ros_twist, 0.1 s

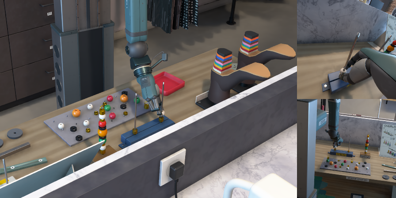R 627 -25 68, 25 35 -90, 81 -58 0, 5, tips 16 34 124, 15 64 125, 7 45 63. Base. Camera 1838 -828 1048, -72 44 -54, 50 86 4

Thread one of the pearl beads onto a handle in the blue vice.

twist: {linear: {x: -0.002, y: 0.001, z: -0.034}, angular: {x: 0.00, y: 0.00, z: 0.00}}
gripper: {position: 0.000}
thumb: {thumb_x: -0.004, thumb_y: -0.051, thumb_z: 0.016}
index: {index_x: -0.007, index_y: 0.050, index_z: 0.008}
middle: {middle_x: 0.000, middle_y: 0.000, middle_z: 0.000}
cmd_vel: {linear: {x: 0.000, y: 0.000}, angular: {z: 0.00}}
